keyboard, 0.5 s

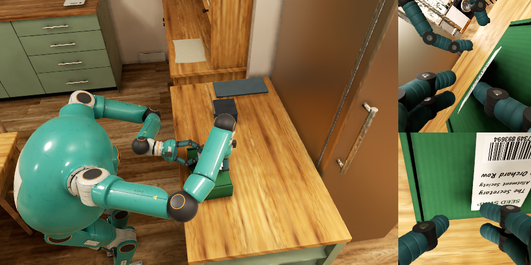R 64 911 734, 0 100 9, -18 -9 98, 30, tips 0 -24 145, 12 23 146, -12 23 147. L -31 917 789, 98 18 -6, -19 82 -54, 16, tips 0 17 145, 12 -16 146, -12 -17 146. Base. Camera 1898, -2 71 71, 100 3 0

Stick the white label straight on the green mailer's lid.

R> a13 f41 w40 k5 l1 L> a3 f13 s1 k1 j3
